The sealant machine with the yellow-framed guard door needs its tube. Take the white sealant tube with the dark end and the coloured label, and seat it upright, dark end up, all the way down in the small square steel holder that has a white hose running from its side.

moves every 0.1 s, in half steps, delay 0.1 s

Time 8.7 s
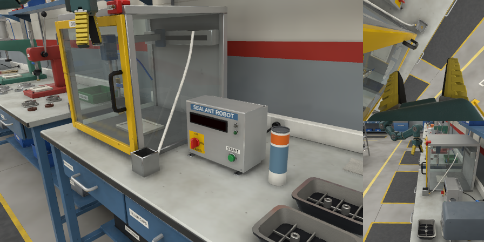C519 R434512462501600501499501400092e362478453

hold
R499500497500506500500
R499500493503514499500
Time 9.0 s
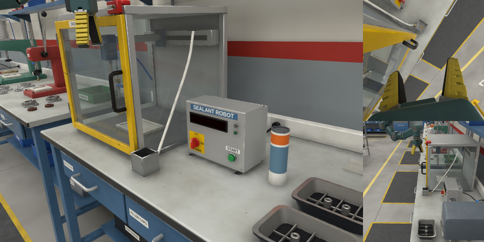C519 R434512462501600501498501400092e362478453

R498502484507530499500
R498506475510548498500
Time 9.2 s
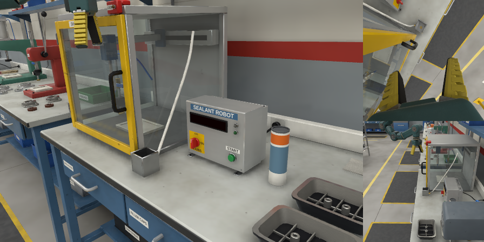C519 R434512460502600503487504401092e361478453

R498508469512562497500
R499510467514570497500
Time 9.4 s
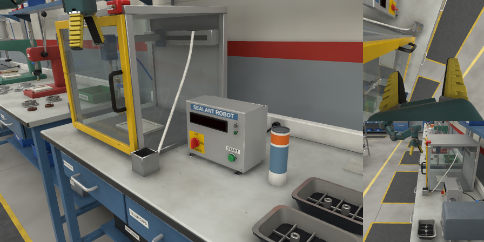C519 R433513457505600507466508406092e359478452

R502512466514574497500
R506514466515574496500
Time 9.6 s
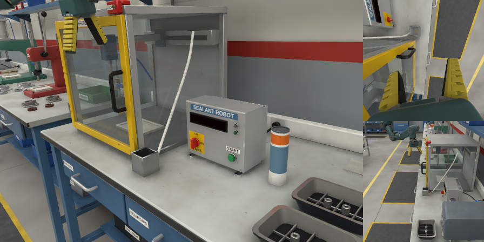C519 R434514453508599511442514420092e358479452

R508514466515574496500
R510516467513574495500
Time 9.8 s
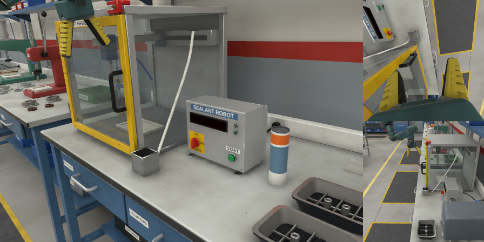C519 R434515450511598514427518434092e357479452

R513518469513572495500
R515522470513572495500
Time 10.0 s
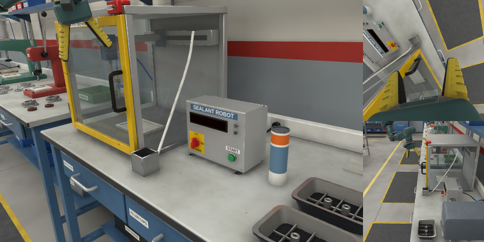C519 R436517446518597515410523463092e354480452

R518524469513574495500
R520526469513574495500
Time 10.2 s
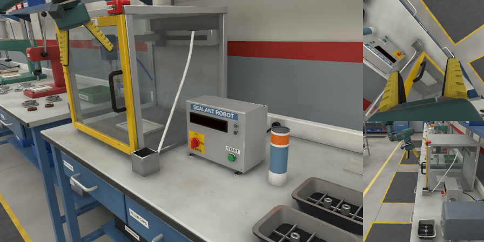C519 R438520443524596514404525490092e353481453

R524526469514574493500
R528528471514574493500
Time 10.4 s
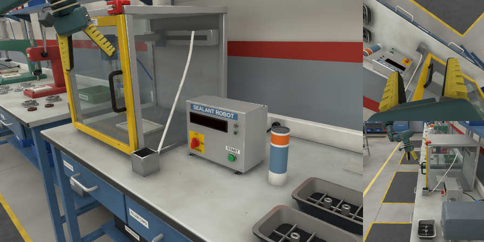C519 R440523440529595512405527518092e352482453

R528532471511574494500
R532532472511574494500
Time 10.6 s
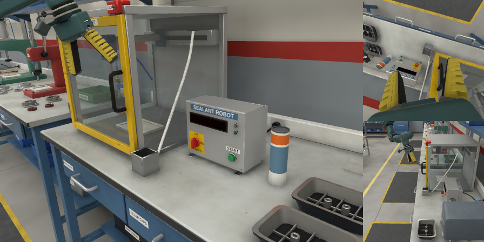C519 R443526436534594508414527544092e353483453

R533534473512574492500
R535536474512574492500
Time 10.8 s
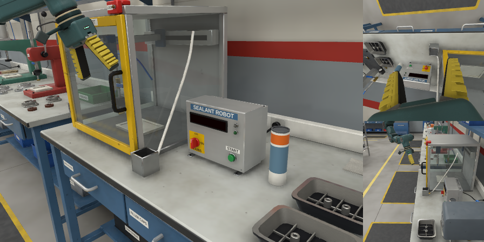C519 R447530433537593503430526567092e354485453

R536538476512570492500
R537534479510564491500
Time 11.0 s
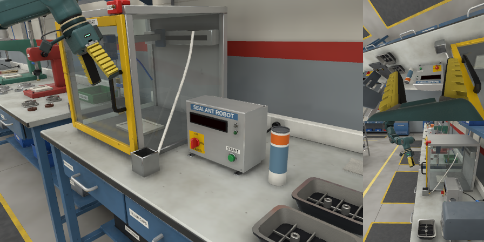C519 R451534431540592497451524584092e356486453

R529528484508550492500
R520518489504534495500
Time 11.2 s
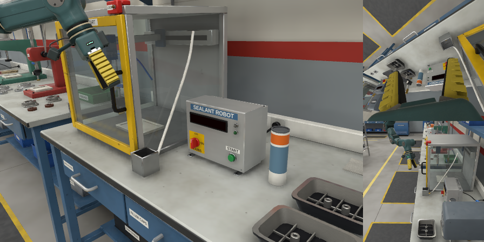C519 R454537429541591492469522593092e358488452

R511510494503518499500
hold
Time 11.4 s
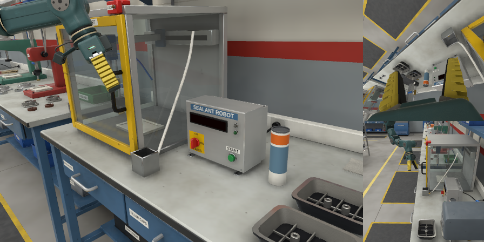C519 R456538428541591490476521595092e360488452

R500502500500502500500
hold
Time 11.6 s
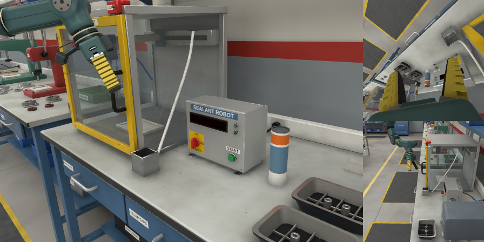C519 R456538428541591490477521595092e360488452

hold
hold
B502500502
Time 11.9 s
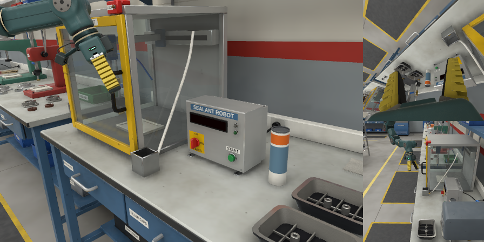C519 R456538428541591490477521595092e360488452

B507500506
B514500513
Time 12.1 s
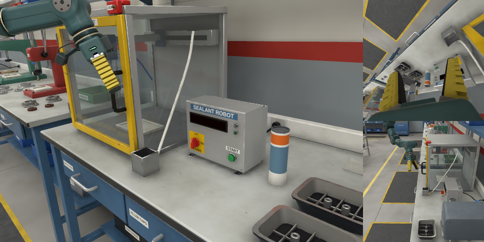C519 R456539428541591490477521595092e360488451

B522500520
B529499526
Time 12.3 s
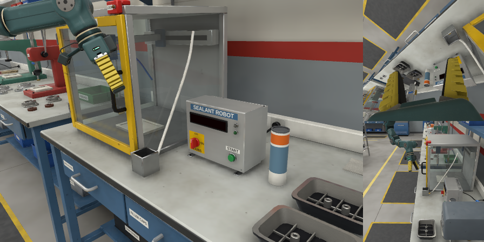C519 R460539428541591491474521594092e363488448

B536499532
B543498537
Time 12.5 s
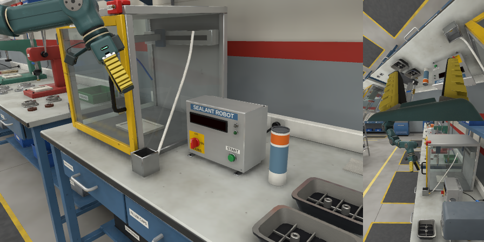C519 R466539427541591493470521593092e368488443

B549496543
B554494547
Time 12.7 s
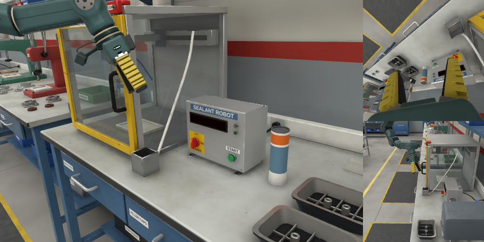C519 R474539425542591495464521591092e375488436

B559492551
B563488555
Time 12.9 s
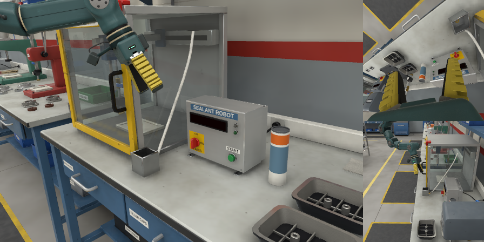C519 R483539424542591499457521588092e384488427

B566485558
B568482559
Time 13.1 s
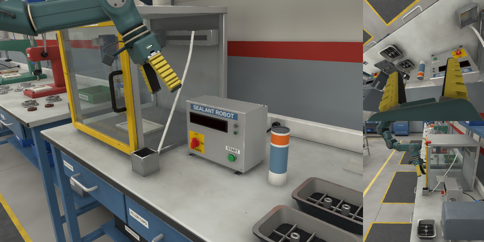C519 R492539422542591502450521584092e394488416

B569479560
B569475561
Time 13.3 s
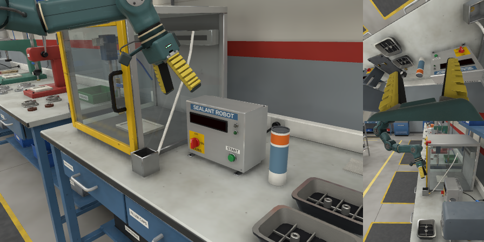C519 R500538420542591505445521581092e399488410

B568472562
B565470561
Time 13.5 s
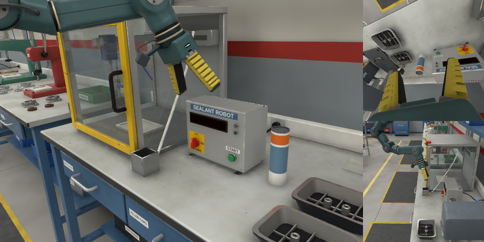C519 R511539417541591510436521574092e415488393

B561468559
B557466556
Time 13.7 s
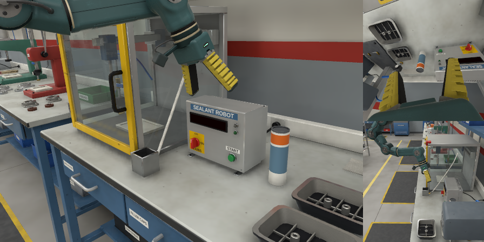C519 R518538415540591512431521569092e421488388

B552466553
B547467550
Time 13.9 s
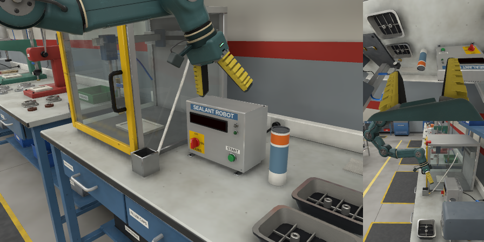C519 R526538412539591516424521562092e435488373

B541469546
B535471541
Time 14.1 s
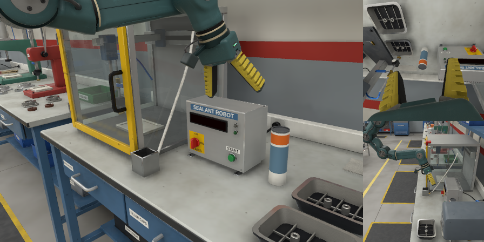C519 R530538410538591519421521558092e439488368

B530474535
B524478530
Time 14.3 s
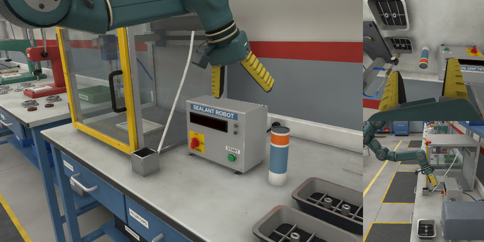C519 R534539408536591521417521552092e449488358

B518481524
B513486518
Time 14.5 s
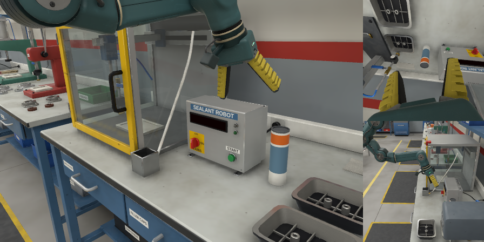C519 R536538407535591523415521549092e453488354

B509492511
hold
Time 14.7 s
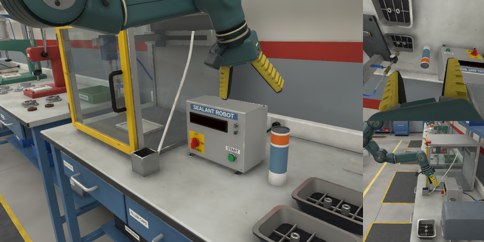C519 R537538407535591523414521547092e455488352

hold
hold
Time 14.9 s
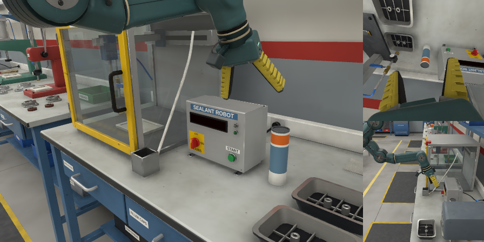C519 R537538407535591523414521547092e455488352

hold
hold
R507502508503506501500
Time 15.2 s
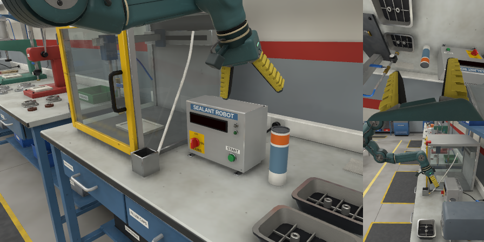C519 R537538407535591523414521547092e455488352

R517506518505512502500
R532518533510518503500
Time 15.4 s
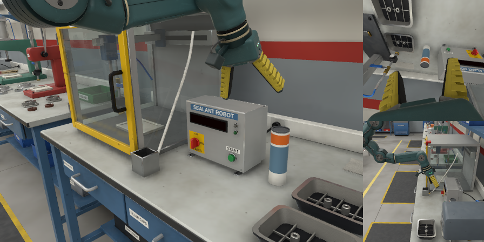C519 R538539408535591523416520550092e457488353

R542534543512522504500
R547548550515526506500
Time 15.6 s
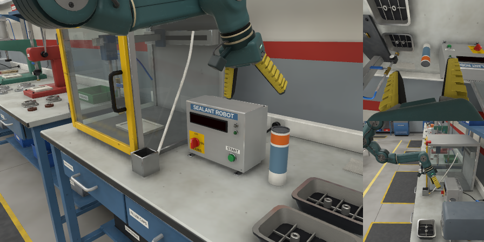C519 R542541412535590524419517556092e461489357

R546558548515526506500
R545564544512524504500
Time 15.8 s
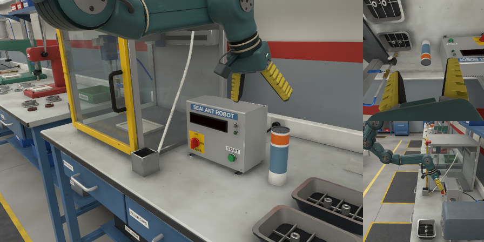C519 R547547417535590525424511564092e466490362

R541568541512524504500
R536568536512522504500
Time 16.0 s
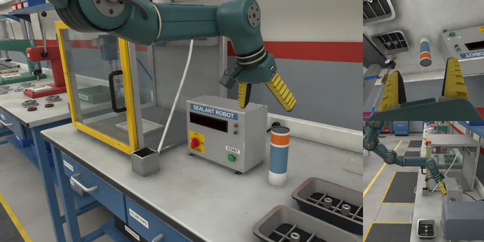C519 R552554422536590526430507571092e470491367

R531562530511520502500
R522544520509514501500
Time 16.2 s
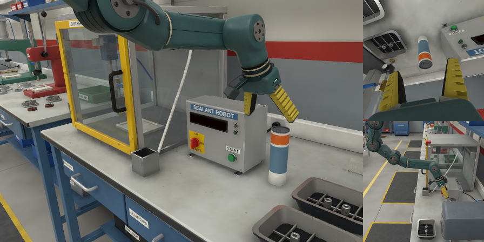C519 R555561426536589527436503577092e475491371

R512528511504508501500
R506514504502504499500
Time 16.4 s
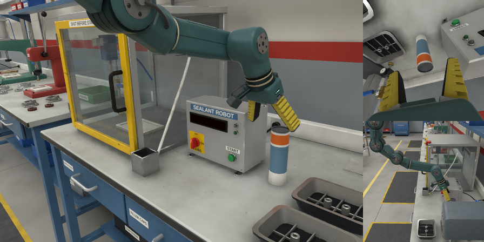C519 R557565428537589527439500580092e477491373

hold
hold
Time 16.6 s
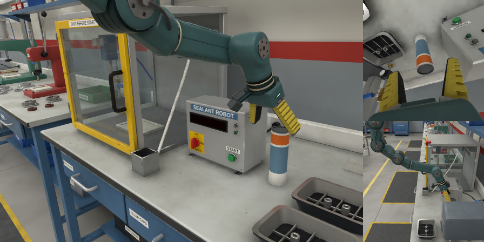C519 R558567428537589527440500580092e477492374

hold
R506514504500500500490
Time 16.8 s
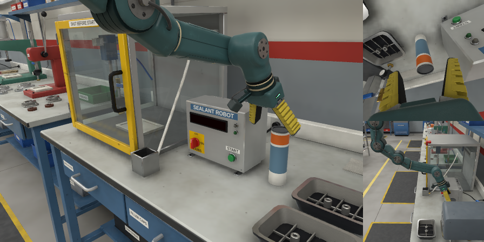C519 R558567428537589527440500580092e477492374

R511526509
R516534509
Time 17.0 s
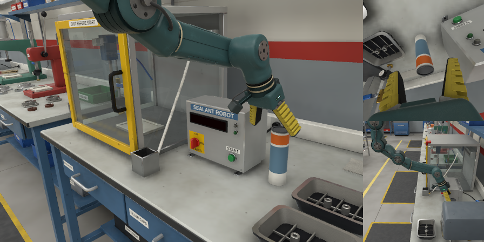C519 R559570429537589527441500580085e479491375

R516538509
R517542511
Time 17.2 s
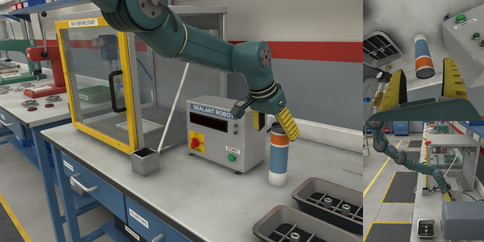C519 R561574430537589527441500580082e482491378

R517540513500500500488
R517534511
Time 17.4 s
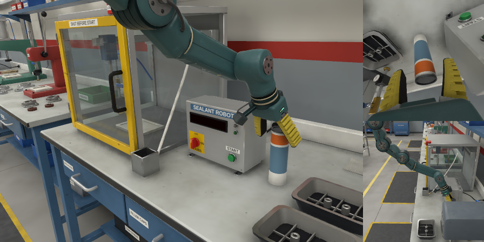C519 R562578431537589527441500580076e486490382

R511528509502500499460
R506518504502500499460
